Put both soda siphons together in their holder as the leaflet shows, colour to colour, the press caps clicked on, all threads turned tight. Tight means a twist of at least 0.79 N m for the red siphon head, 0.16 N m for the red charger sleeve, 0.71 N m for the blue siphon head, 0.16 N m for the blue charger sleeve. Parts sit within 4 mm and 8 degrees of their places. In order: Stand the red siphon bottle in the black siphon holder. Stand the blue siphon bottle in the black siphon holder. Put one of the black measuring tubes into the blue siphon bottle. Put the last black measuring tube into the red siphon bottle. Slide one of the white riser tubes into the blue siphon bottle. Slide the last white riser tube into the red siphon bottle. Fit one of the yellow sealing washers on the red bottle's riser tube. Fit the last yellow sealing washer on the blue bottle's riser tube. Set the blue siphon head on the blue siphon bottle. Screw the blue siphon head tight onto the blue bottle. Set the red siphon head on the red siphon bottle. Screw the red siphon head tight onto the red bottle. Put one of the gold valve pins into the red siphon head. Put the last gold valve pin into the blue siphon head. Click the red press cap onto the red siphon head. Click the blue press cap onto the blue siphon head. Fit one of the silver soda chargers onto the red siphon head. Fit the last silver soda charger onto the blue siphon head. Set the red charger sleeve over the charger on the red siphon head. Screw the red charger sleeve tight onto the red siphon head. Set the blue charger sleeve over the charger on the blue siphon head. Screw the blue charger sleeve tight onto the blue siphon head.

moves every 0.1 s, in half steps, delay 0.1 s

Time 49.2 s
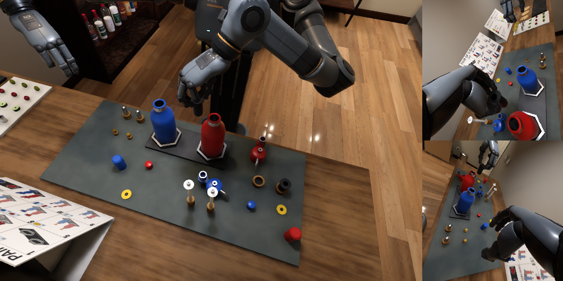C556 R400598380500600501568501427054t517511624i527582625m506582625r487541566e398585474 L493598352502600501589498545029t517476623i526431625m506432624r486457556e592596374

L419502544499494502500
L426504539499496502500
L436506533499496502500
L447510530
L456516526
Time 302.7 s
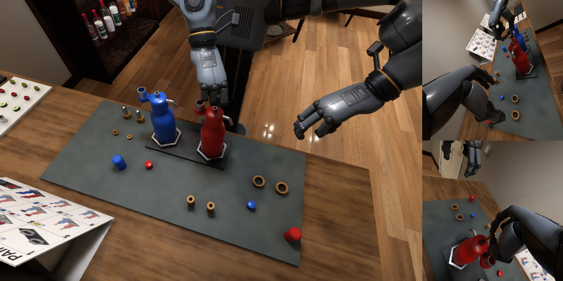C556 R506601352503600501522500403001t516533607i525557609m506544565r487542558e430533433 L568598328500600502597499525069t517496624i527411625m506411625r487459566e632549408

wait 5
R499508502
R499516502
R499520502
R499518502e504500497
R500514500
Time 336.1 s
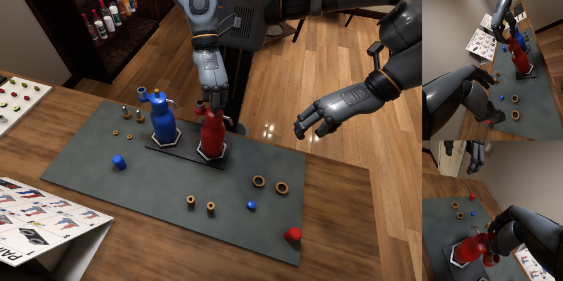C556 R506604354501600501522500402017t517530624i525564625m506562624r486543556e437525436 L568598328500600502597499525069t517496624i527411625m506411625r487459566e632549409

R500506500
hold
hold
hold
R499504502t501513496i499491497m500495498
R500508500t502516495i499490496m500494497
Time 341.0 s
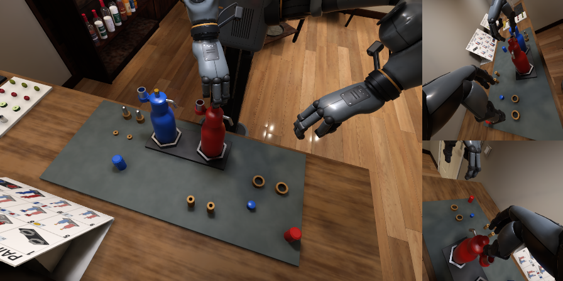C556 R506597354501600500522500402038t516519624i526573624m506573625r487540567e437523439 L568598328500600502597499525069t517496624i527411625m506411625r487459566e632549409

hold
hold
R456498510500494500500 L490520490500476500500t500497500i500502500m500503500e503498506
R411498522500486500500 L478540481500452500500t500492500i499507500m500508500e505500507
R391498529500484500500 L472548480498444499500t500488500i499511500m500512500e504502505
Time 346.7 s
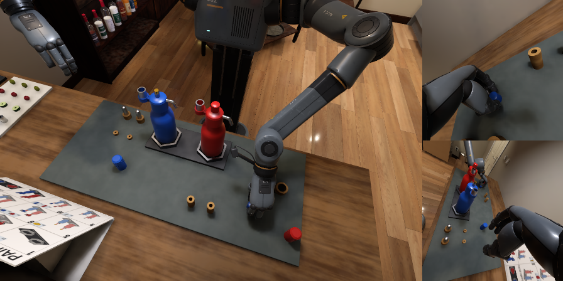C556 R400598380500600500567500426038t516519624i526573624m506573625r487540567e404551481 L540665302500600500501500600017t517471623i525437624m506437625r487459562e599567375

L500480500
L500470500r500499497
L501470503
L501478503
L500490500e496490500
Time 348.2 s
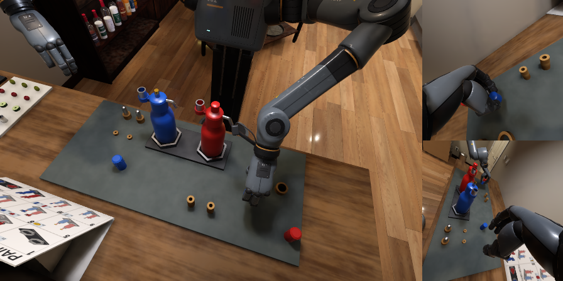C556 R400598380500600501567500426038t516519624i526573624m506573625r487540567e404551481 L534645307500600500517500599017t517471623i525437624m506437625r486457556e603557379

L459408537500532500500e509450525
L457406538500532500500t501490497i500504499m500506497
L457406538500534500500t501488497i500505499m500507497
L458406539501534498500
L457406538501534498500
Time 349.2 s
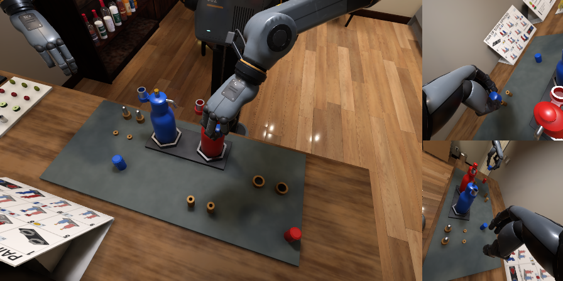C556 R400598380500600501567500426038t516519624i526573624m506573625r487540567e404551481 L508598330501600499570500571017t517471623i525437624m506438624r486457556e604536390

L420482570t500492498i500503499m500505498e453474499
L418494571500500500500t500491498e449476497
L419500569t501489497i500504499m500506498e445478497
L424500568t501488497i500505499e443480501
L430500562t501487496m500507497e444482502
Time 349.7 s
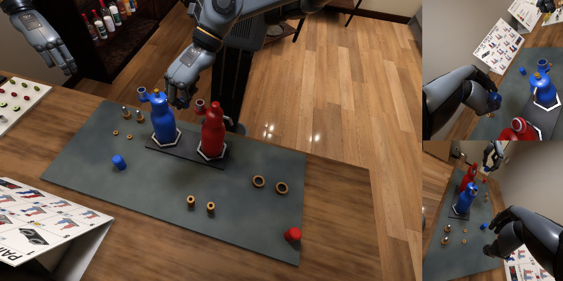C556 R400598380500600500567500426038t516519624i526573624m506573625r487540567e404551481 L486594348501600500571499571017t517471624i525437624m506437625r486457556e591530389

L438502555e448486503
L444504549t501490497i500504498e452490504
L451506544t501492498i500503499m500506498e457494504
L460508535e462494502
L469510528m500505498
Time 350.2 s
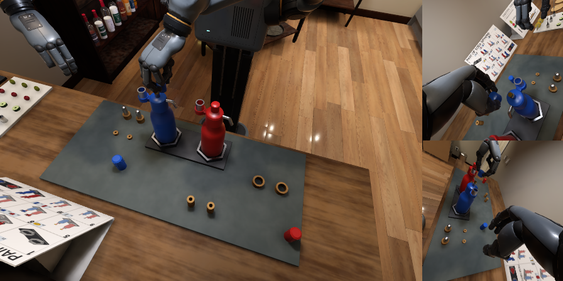C556 R400598380500600500567500426038t516519624i526573624m506573625r487540567e404551481 L469596363501600500571499571017t517471623i525437624m506438625r486457556e574526390

L477512522
L485514515
L492510507
hold
hold
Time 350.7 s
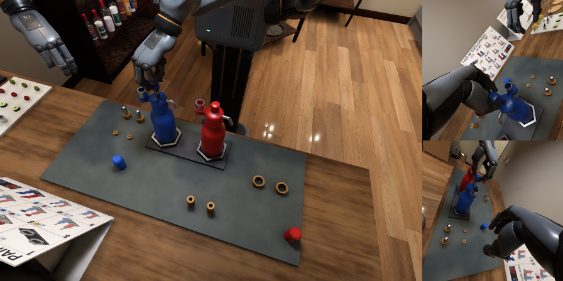C556 R400598380500600500567500426038t516519624i526573624m506573625r487540567e404551481 L465598366501600500571499571017t517471623i525437624m506438624r486457556e570526390

hold
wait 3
L502504501499500502500
L504510502501500503500
L502514501
L500516500
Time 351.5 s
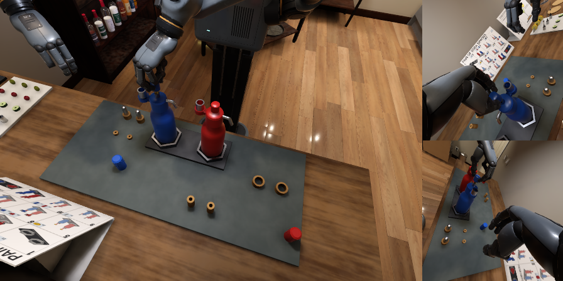C556 R400598380500600500567500426038t516519624i526573624m506573625r487540567e404551481 L465600366500600500571500571017t517471623i525437624m506438624r486457556e571527390

L500514500
L500510500
L500510500
L502510501
L502508501
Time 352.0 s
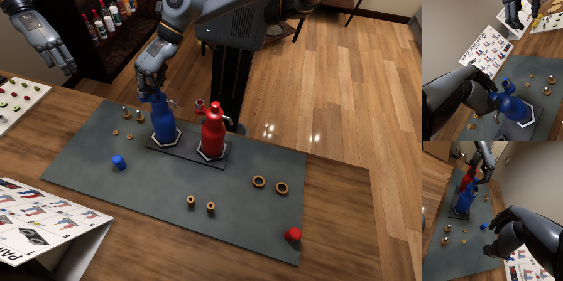C556 R400598380500600500567500426038t516519624i526573624m506573625r487540567e404551481 L465603366500600500571500571017t517471623i525437624m506438624r486457556e570528389

L500506500
L500504500
hold
hold
L502502501t500490498i500504499m500506498
L500506500t500485496i500507498m500508497
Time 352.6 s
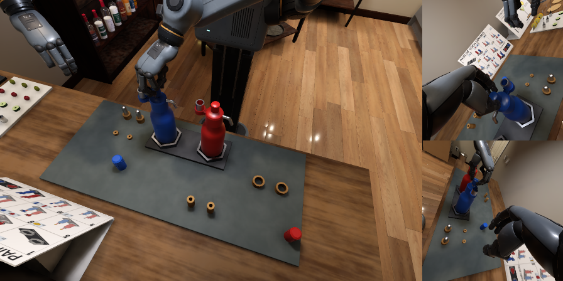C556 R400598380500600500567500426038t516519624i526573624m506573625r487540567e404551481 L465604366500600500571500571017t517471623i525437624m506438624r486457556e570528388

L500510500m500509496
L500510500t501484495i499507498m500510496e496498503
L502510501t502483495i499508498
L502512501t502481494m500511496
Lt502479493i499510497m500512495
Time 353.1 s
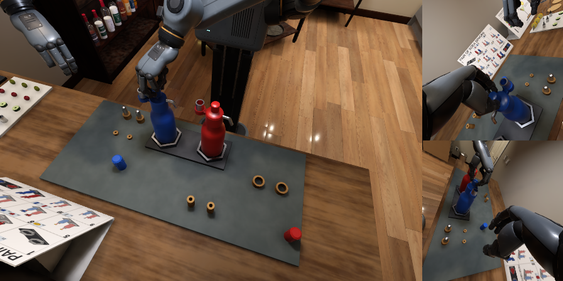C556 R400598381500600500567500426038t516519624i526573624m506573625r487540567e404551481 L465605367499600500571501571016t517470623i525438624m506438624r486457556e569528389

Lt502478493m500513495
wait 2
L501512498
hold
L503512499
hold
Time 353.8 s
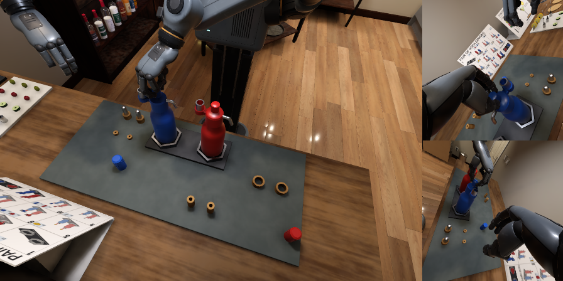C556 R401598381500600500567500426038t516519624i526573624m506573625r487540567e404551481 L465606366499600500571501571015t517470623i525438624m506438624r486457556e569528388

hold
L502508501
L502504501
L501498498
L501494498
Lt502481494i499508497m500512495
L502496501t502483495i500507498m500510495
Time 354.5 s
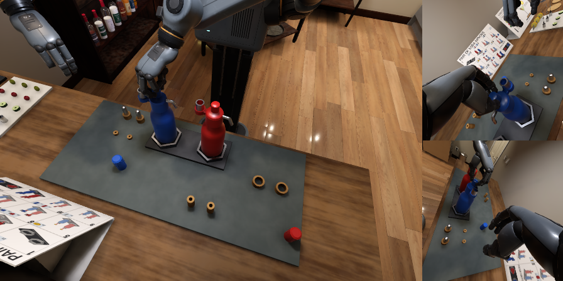C556 R400598380500600501567500426038t516519624i526573624m506573625r487540567e404551481 L465605366500600500571500571016t517470623i525438624m506438625r486457556e569528389

Lt502481494i499508497m500511495
Lt502479493i499509497m500513494
Lt503478492i499510497
hold
L500498500
hold
L502498501
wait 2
Lt501484495i499508498m500510496
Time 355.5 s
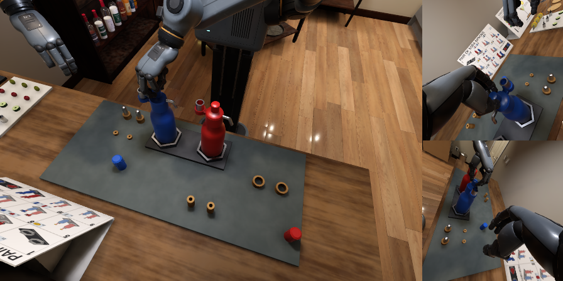C556 R400598380500600500567500426038t516519624i526573624m506573625r487540567e404551481 L465605366500600500571500571017t517471624i525437625m506437625r486457556e569528389

Lt500494499i500503500m500504499
Lt500501500i500499500m500499500
Lt500501500i500499500m500499500
Lt500501499i500498499m500498499
Lt500502500i500498500m500498500
Lt500505500i501494500m500494500r500501502
Lt500508500i501491500m500491500r500501505
Li501493500r500501505
Lr500501505
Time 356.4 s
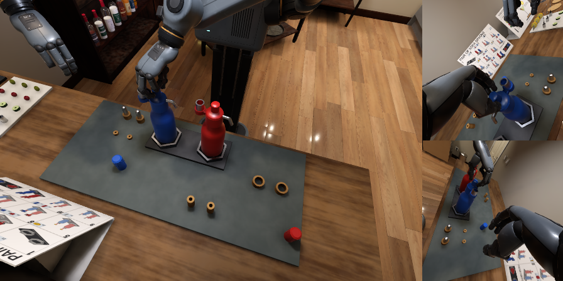C556 R400598380500600500567500426038t516519624i526573624m506573625r487540567e404551481 L465605366500600500571500571030t517476623i526430625m506430625r487458558e570528389

Lm500499500r500501505
Lr500501505
hold
L500490500
L500480500
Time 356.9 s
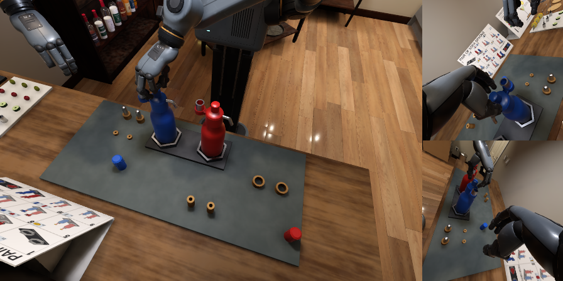C556 R400598380500600500567500426038t516519624i526573624m506573625r487540567e404551481 L465605366500600500571500571038t517480623i526427625m506426625r487460566e570528389

L500470500
L501464503
L502466501
L500474500e501490510
L500486500
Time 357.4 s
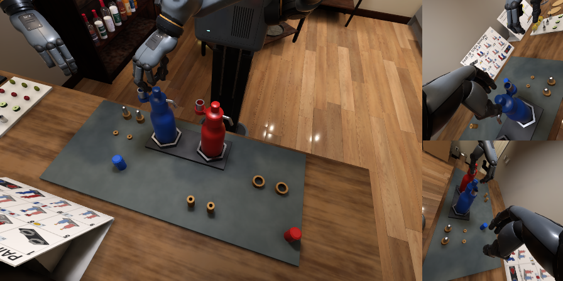C556 R400598380500600500567500426038t516519624i526573624m506573625r487540567e404551481 L465598366500600500571500571038t517480623i526426625m506426625r487460567e571526390

hold
hold
L500500500
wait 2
R522534505500478500500t500504500i500497501m500497500 L543498485500506500500
R545570513500456500500t501507499i500498500m500497499r500500499 L586498467500514500500
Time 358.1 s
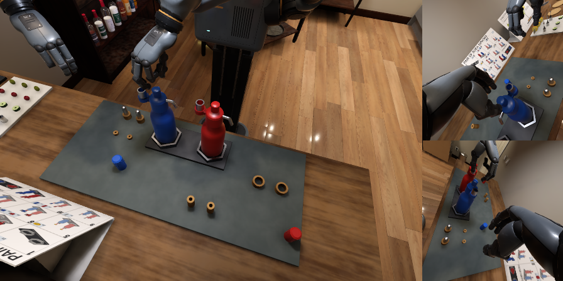C556 R400598380500600500567500426038t516519624i526573624m506573625r487540567e404551481 L465596366500600500571500571038t517480623i526426625m506426625r487460567e571525391

R559584514500448500500t500503500i500499500m500498500r500499500e499498472 L607498458500516500500e606514501
R560580512500446500500t500504499i500497499m500498499 L610498458500516500500e602516510
R554578514500448500500t501509498i500494499m500495499r500500498 L603496461501516498500e598524513
R550582516500450500500t500501500i500499500m500499500r500501500 L600498463501518498500e592530516
R546578516500450500500t500497501m500501501 L597498464501518498500
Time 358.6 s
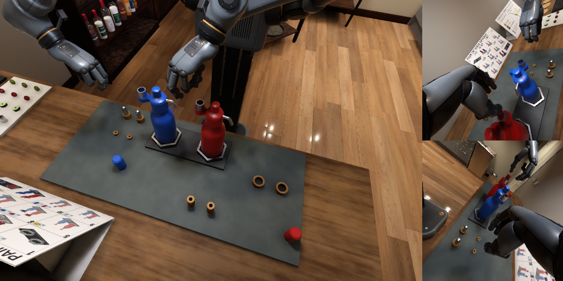C556 R416621384500600501595500468023t517529622i525568624m506568624r487540566e404551471 L494595356499600500581500559038t517480623i526426625m506426625r487460567e603532393

R547574514501454498500r500500501 L598498462501516498500
R546566512501458498500 L603496461501516498500
R542558511500462500500 L603496461501516498500
R537550511499466502500 L603498463501516498500e555528532
R533544511500472500500 L601496462499516497500e546524532
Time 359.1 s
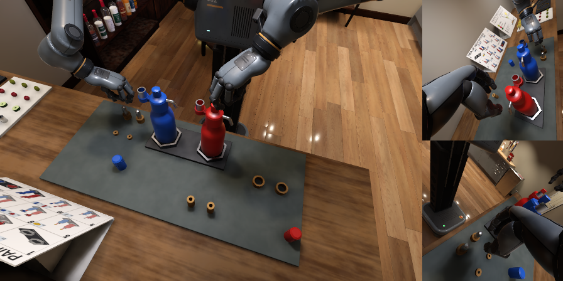C556 R427639388501600501600499508029t517524624i526570624m506570625r487540566e404554460 L522595346500600501589500545038t517480623i526426625m506426625r487460567e623542400

R526538510500480500500 L598496462499516497500e538524530
R521532507500488500500 L598496462501516498500e532524524
R518524505 L595496463501516498500e523518520
R514518503 L590498465500514500500
R508510502 L581498469500512500500
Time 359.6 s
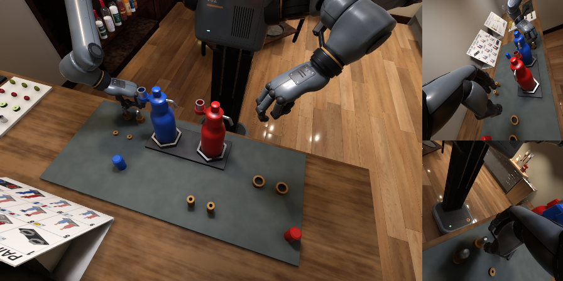C556 R433648390501600501598499522029t517524624i526570624m506570625r487540566e405556456 L546594337500600501595500532038t517480623i526426625m506426625r487460567e630547406

R502502501 L572500473501510498500
L561504476
L553506479499502497500
L543512485
L528516490
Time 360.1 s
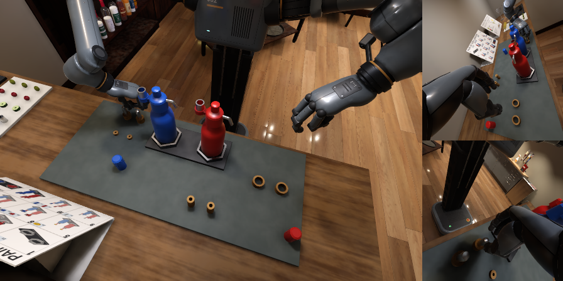C556 R434649390501600501598499522029t517524624i526570624m506570625r487540566e405556456 L565595330500600501597500525038t517480623i526426625m506426625r487460567e633550408

L515512494
L505504498500500500500
hold
hold
R500516500e503500490
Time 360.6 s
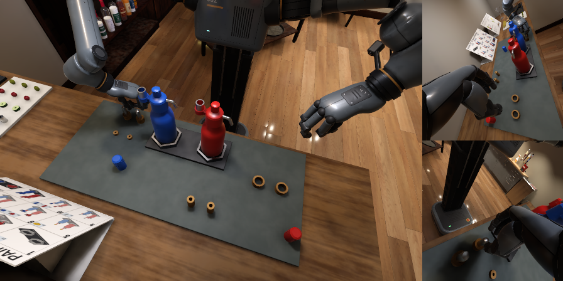C556 R434649390501600501598499521029t517524624i526570624m506570625r487540566e405556456 L569597328500600501597499525038t517480623i526426625m506426625r487460567e633551409

R498534499e503506481
R498536499
R500530500 L498500499
R500522500
R499516502
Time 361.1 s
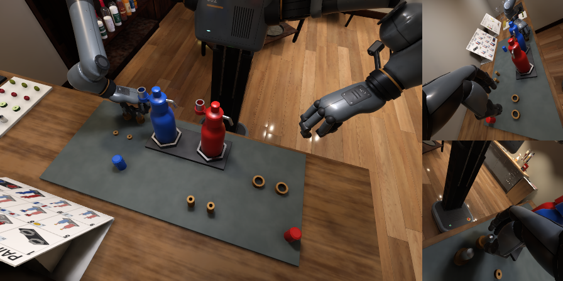C556 R434656390501600501598499521029t517524624i526570624m506570625r487540566e405558452 L569597328500600501597499525038t517480623i526426625m506426625r487460567e633551409

R502508501
hold
R500500500
Rt500504500i500498500m500497500
Rt500507500i500496500m500495500
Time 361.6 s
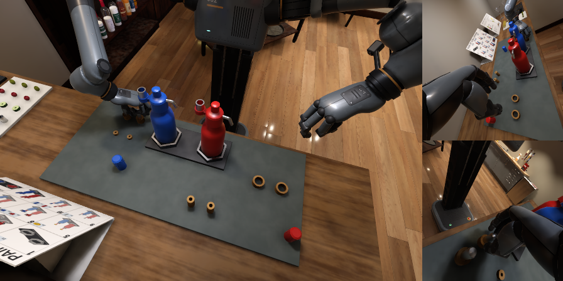C556 R434658390501600501598499521029t517524624i526570624m506570625r487540566e405559451 L569597328500600501597499525038t517480623i526426625m506426625r487460567e633551409

Rm500495500
Rt500505500i500496500m500495500
Rt500505500i500496500m500495500
Rt500505500i500496500m500495500
Rt500505500i500496500m500495500
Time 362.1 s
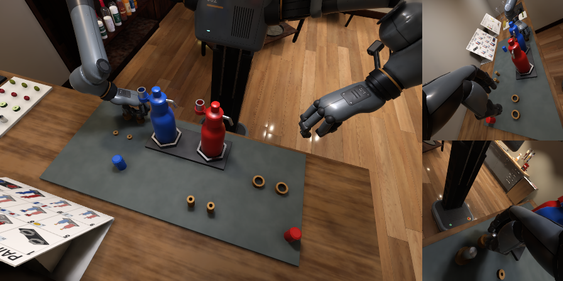C556 R434658390501600501598499521016t517532624i525565624m506563625r487540566e405559451 L568597329500600501597499525038t517480623i526426625m506426625r487460567e633551409

Rt500500499i500496501m500499500
Rt500504499i500499500m500498499
Rt501509497i500498499m500496498r500500498
Rt501515495i500496497m500494497r500500497
Ri500495498
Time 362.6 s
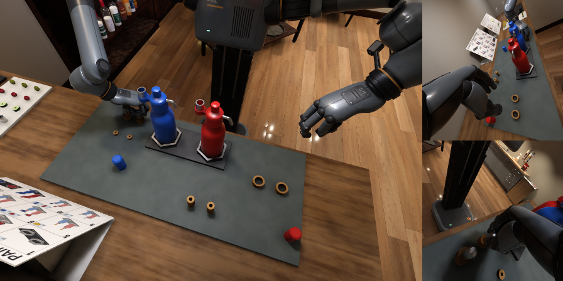C556 R434658390501600501598499521011t517534624i525563625m506560625r487540566e405559451 L568597329500600501597499525038t517480623i526426625m506426625r487460567e633551409

Rt501513496i499494498m500494497r500500497
Rm500493497r500500497
Ri499493498
Rr500500497
hold
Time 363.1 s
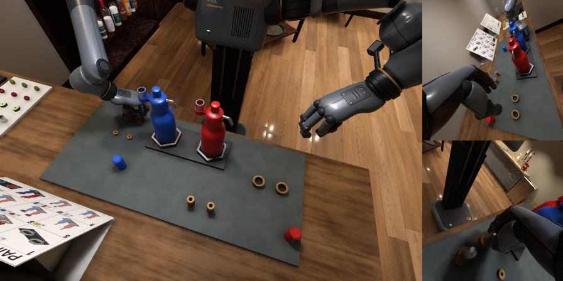C556 R434658390501600501598499521009t517536623i525563624m506560624r487540561e405559451 L568597329500600501597499525038t517480623i526426625m506426625r487460567e633551409

hold
R502490501t501512496r500501498
R502478501
R500466500
R500458500r500501499
R500454500e501482514
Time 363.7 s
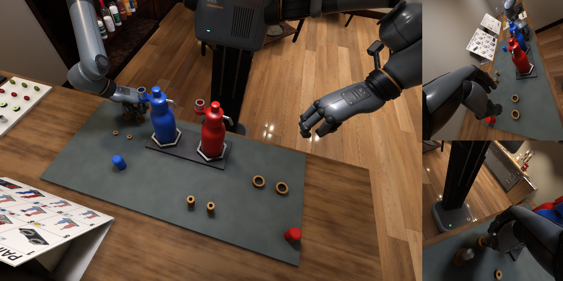C556 R434653390501600501598499521009t517536623i525563624m506560624r487541558e405557454 L568597328500600501597499525038t517480623i526426625m506426625r487460567e633551409

R500454500e502480513
R501452494500512500500
R503450486502524501500
R505438478502534501500
R505424473500542500500
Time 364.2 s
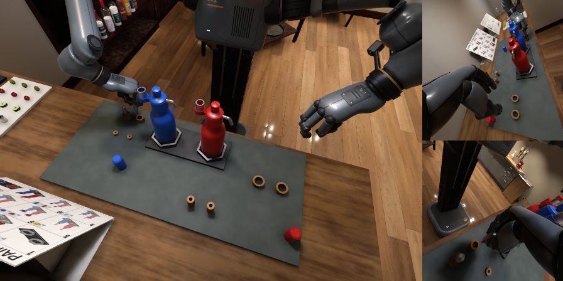C556 R434641389500600501599500513009t517536623i525563624m506560624r487542557e405553459 L568597328500600501597499525038t517480623i526426625m506426625r487460567e633550409

R506410469498550499500e504474543
R507402467500556500500
R508396465500558500500
R508396465500558500500
R509396464500558500500
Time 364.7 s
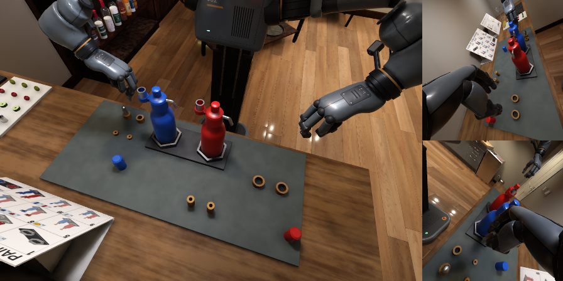C556 R436617380500600501594500466009t517536623i525563624m506560624r487542557e405548469 L568597329500600501597499525038t517480623i526426625m506426625r487460567e633551409

R511398463500558500500e509478521
R524404461498560499500e513472509
R542412457498560499500
R565434456500560500500
R586456456500558500500
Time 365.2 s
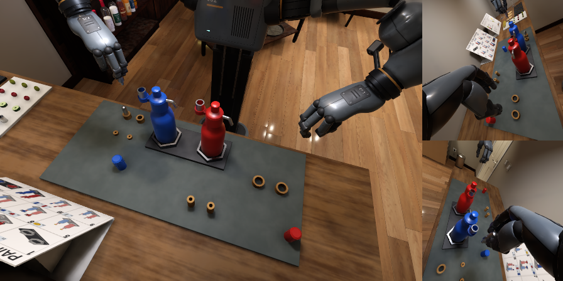C556 R441590369500600501561501421009t517536623i525563624m506560624r487542557e408541473 L568597329500600501597499525038t517480623i526426625m506426625r487460567e633550409

R600478459500558500500e542442461
R604494464498560499500e555434453
R604502468498558499500e566434445
R602508472500556500500e578436440
R595516481500552500500e584444443
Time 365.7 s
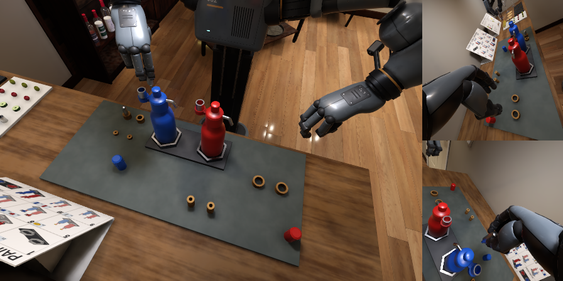C556 R467584358500600501511501401009t517536623i525563624m506560624r487542557e421526462 L568597328500600501597499525038t517480623i526426625m506426625r487460567e633550409

R585520490498548499500e581456451
R573524499498538499500e572468460
R561526506498528499500
R548526513
R539522512500504500500
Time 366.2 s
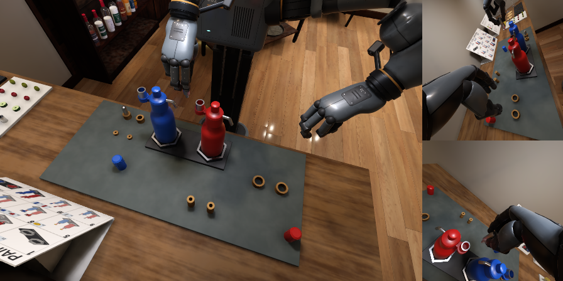C556 R489589355500600501472500404009t517536623i525563624m506560624r487542557e441515449 L569597328500600501597499525038t517480623i526426625m506426625r487460567e633551409

R528518511
R520514509
R511508506
hold
hold
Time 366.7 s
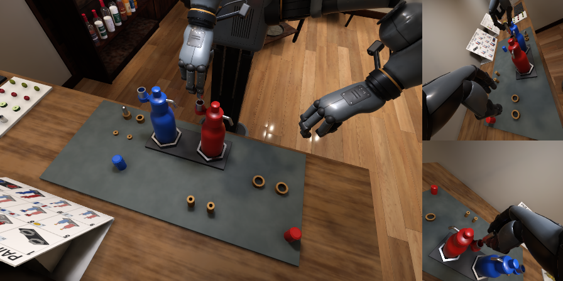C556 R496594358499600500470500405009t517536623i525563624m506560624r487542557e446514446 L569597328500600501597499525038t517480623i526426625m506426625r487460567e633551409

R499500502
R500500500
hold
hold
hold
R501504503497500501500
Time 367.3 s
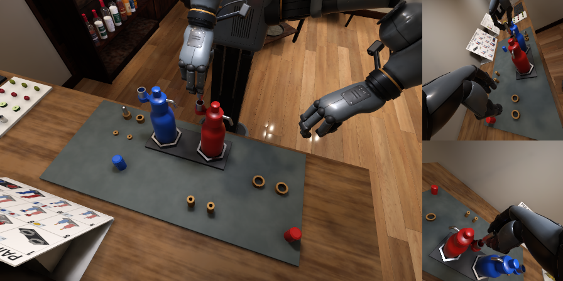C556 R496594358500600501470500405009t517536623i525563624m506560624r487542557e446514446 L569597328500600501597499525038t517480623i526426625m506426625r487460567e633551409

R502508505
R500510504
R500512500
R500516500e508498498
R500518500e508498498
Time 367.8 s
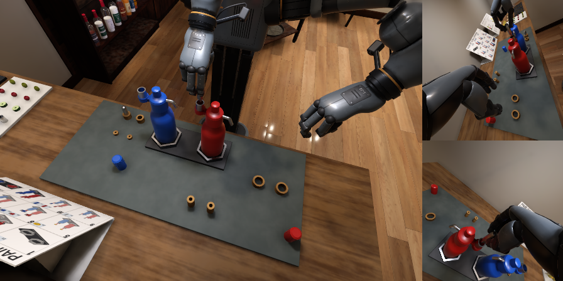C556 R496596358499600499470499405009t517536623i525563624m506560624r487542557e447514446 L568597329500600501597499525038t517480623i526426625m506426625r487460567e633551409

R502518501
R502518501t501511497r500501499
R500516500
R498514499
hold
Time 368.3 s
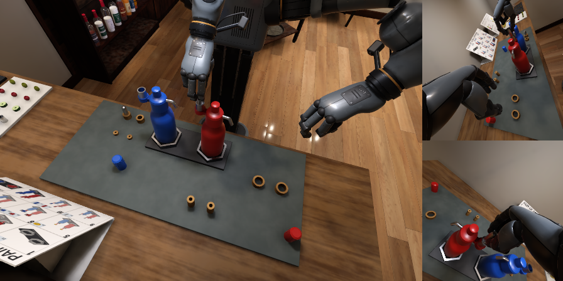C556 R496601358499600499470499405009t517535623i525562624m506560624r486543556e447514444 L568597329500600501597499525038t517480623i526426625m506426625r487460567e633551409

R500502500
hold
hold
R500500500t500506498i500497499m500497499
Rt500499500i500499500m500499500
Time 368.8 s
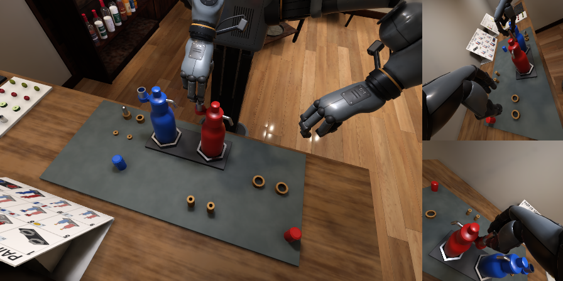C556 R496602358499600499470499405009t517535624i525562624m506560624r486543556e447514444 L568597329500600501597499525038t517480623i526426625m506426625r487460567e633551409

Ri500501500m500501500
Rt500499500i500502500m500502500
Rt500499500i500503500m500503500
Rt500498500i500503500m500503500
Rt500491500i501508500m500508500r500498504
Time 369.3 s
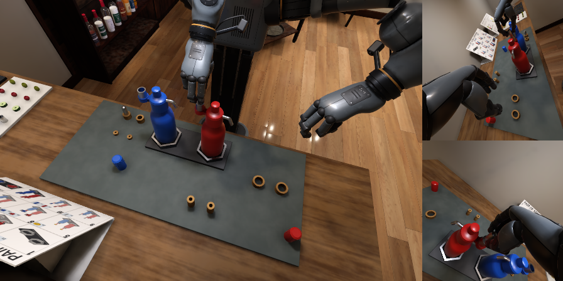C556 R496602358499600499470499405015t517532624i525565624m506563625r486543556e447514444 L569597328500600501597499525038t517480623i526426625m506426625r487460567e633551409

Ri501506500r500497506
Ri500503500r500498507
Rr500499506
Rr500500504
Rr500500503
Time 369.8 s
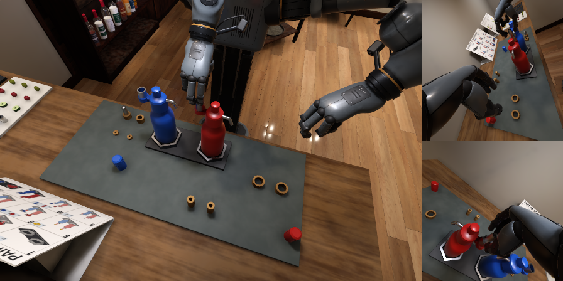C556 R496602358499600499470499405030t517524624i526570624m506570625r487540565e447514444 L569597328500600501597499525038t517480623i526426625m506426625r487460567e633551409

R499494502
R499482502
R500468500
R500458500
R500458500
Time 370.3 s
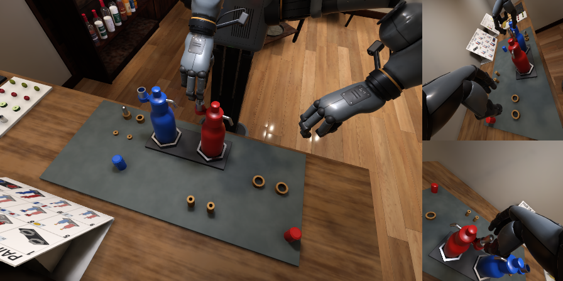C556 R496597358499600499470499405030t517524624i526570624m506570625r487540566e447514445 L568597328500600501597499525038t517480623i526426625m506426625r487460567e633551409

R500464500
R500474500
Re505494507
hold
hold
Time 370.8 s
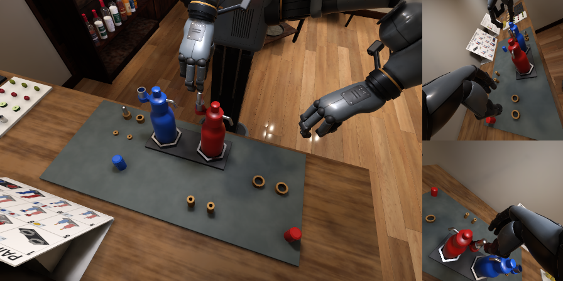C556 R496590358499600499470499405030t517524624i526570624m506570625r487540566e446513448 L568597328500600501597499525038t517480623i526426625m506426625r487460567e633551409

hold
R472488514500478500500e435526519
R442476527500454500500e388544546
R423478533498444499500e387552566
R419490535501442498500e404556568
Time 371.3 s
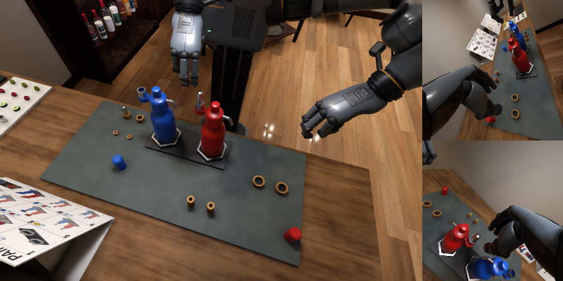C556 R489587362499600499492499400030t517524624i526570624m506570625r487540566e434517453 L569598328500600501597500525038t517480623i526426625m506426625r487460567e633551409

R424498536503442499500e419562565
R429500534502442501500e432562561
R430500532501444503500
R427502533502444501500
R426510535502442501500
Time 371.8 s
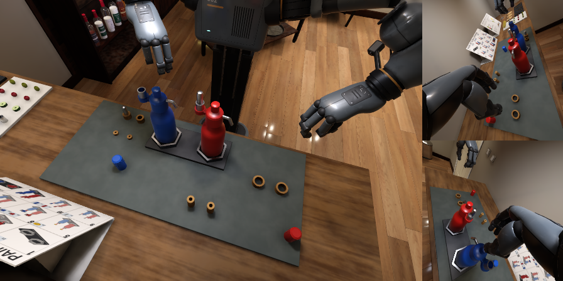C556 R467587373501600500549500413030t517524624i526570624m506570625r487540566e411537473 L569597328500600501597500525038t517480623i526426625m506426625r487460567e633551409

R427520533502442501500
R433530532502442501500
R439540528502442501500
R445550525502442501500
R449560522502446501500e497506480
